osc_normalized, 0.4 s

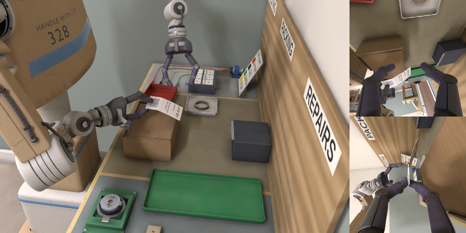R 289 63 946, 66 74 -10, -14 0 -99, 0, tips 0 -6 146, 0 7 146. L 373 185 962, 15 -46 -88, 98 -1 17, 56, tips 0 37 146, 0 -36 147. Base. Camera 487 -779 1463, -11 83 -55, 99 14 1

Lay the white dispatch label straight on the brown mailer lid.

[-0.169, 0.003, -0.021, -0.003, 0.003, -0.008, 0.99, 0.000, 0.000, 0.000, 0.000, 0.000, 0.000, 0.000, 0.000, 0.000, 0.000, 0.000, 0.000, 0.12, 0.000, 0.000, 0.000, 0.000, 0.000, 0.000, 0.000, 0.000, 0.000]
